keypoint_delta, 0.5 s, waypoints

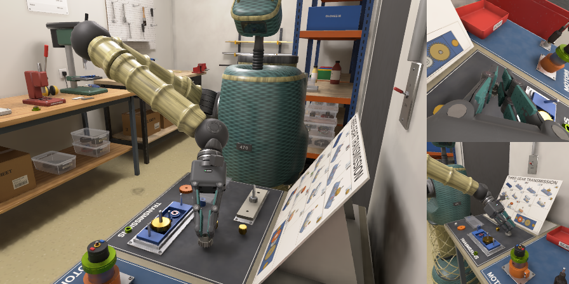R -14 373 531, -5 64 -76, -100 0 7, 13. Camera 429, 0 32 95, 100 -1 0

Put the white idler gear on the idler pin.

R449453560467500500477500508
